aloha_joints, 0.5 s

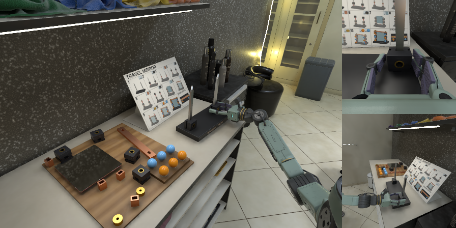R joints 79 54 -40 66 -91 45 -52, 799 -564 55, 99 -9 -15, -9 -100 0, 66. Torso joints 617. Base. Camera 377 434 625, 51 -70 -50, -80 -59 1
[1.381, 0.934, -0.692, 1.148, -1.596, 0.778, -0.915, 0.55, 0.617, 0.000, 0.000, 0.000]

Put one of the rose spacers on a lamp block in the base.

[1.529, 0.859, -0.709, 1.387, -1.550, 0.952, -0.928, 0.40, 0.617, 0.000, 0.000, 0.000]
